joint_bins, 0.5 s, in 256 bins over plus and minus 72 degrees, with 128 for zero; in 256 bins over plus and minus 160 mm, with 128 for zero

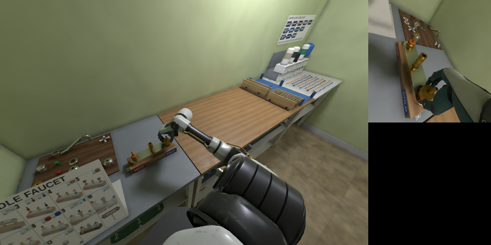R joints 5 43 109 55 -73 -16, 452 -359 100, 0 0 -100, 87 49 0, 33, tips 14 23 124, 24 71 125, 6 70 125, -10 40 60, -21 40 55. Torso joints 440. Base. Head -48 42. Camera 47 -68 689, 50 -55 -67, -74 -67 0

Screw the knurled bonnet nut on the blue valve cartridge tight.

132 87 133 37 104 205 49 128 122 130 128 131 129 128 131 129 128 129 126 128 130 125 128 128 128 128 128 128
